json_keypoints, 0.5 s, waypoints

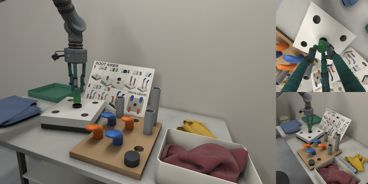R 606 -62 165, 0 0 -100, 0 100 0, 34. Base. Camera -56 -584 430, 91 28 -30, 32 -94 8
{"arm": {"points": [606.2, -61.7, 285.1, 605.7, -88.9, 165.1, 605.7, -34.5, 165.1]}, "base": [0.0, 0.0, 0.000]}

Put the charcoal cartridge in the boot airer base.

{"arm": {"points": [608.2, -59.1, 279.0, 608.5, -81.7, 158.9, 608.5, -35.2, 159.1]}, "base": [-0.1, 0.0, 0.000]}
